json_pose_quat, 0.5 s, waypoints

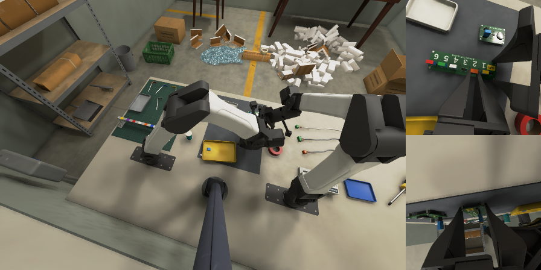R 348 -128 835, -5 70 -71, -100 -7 0, 39. L 322 -80 873, 62 5 -78, 8 -100 0, 11. Camera -97 19 1448, 47 14 -87, 28 -96 0
{"right": {"position": [0.348, -0.128, 0.835], "rotation": [0.258, -0.677, 0.630, 0.278], "gripper": 0.039}, "left": {"position": [0.322, -0.080, 0.873], "rotation": [0.013, -0.943, -0.037, -0.330], "gripper": 0.011}}

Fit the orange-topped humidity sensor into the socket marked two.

{"right": {"rotation": [0.259, -0.677, 0.630, 0.279], "gripper": 0.029}, "left": {"position": [0.328, -0.081, 0.860], "rotation": [0.013, -0.943, -0.043, -0.331], "gripper": 0.001}}
